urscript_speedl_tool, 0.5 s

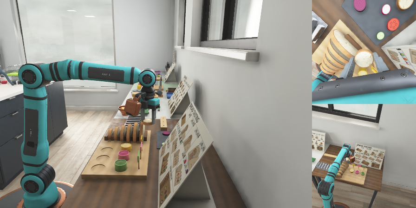R -37 380 1017, 1 100 1, 86 0 -51, 53. Base. Camera 520, 0 27 96, 100 -1 0

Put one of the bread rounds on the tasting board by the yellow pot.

speedl(in_tool([-0.198, -0.131, 0.019, 0.00, 0.00, 0.00]), a=5)
rq_move(141)
set_base([0.000, 0.000, 0.000])
